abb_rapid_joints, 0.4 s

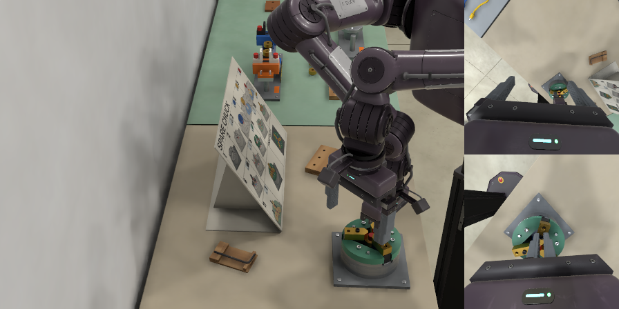R joints 103 1 -132 117 -48 -6 -77, 295 -21 112, 0 0 -100, 99 11 0, 8. L joints 124 19 -116 92 -75 32 159, 506 82 367, 0 0 -100, 0 -100 0, 110. Torso joints 887. Base. Camera 1168 626 1161, -47 -64 -61, -78 63 -5
T_ROB_R: MoveAbsJ [102.6,1.1,-131.7,117.4,-47.5,-6.2,-77.0], vmax, fine, tool0;
T_ROB_R: g_MoveTo 7.6;
T_ROB_L: MoveAbsJ [124.3,18.9,-116.4,91.7,-75.1,31.7,159.4], vmax, fine, tool0;
T_ROB_L: g_MoveTo 110.0;
Set_torso [887.2];
Set_base [0.0,0.0,0.0];

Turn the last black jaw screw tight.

T_ROB_R: MoveAbsJ [97.2,5.8,-127.0,116.9,-54.1,-9.2,-42.8], vmax, fine, tool0;
T_ROB_R: g_MoveTo 0.0;
Set_base [0.0,0.1,0.0];
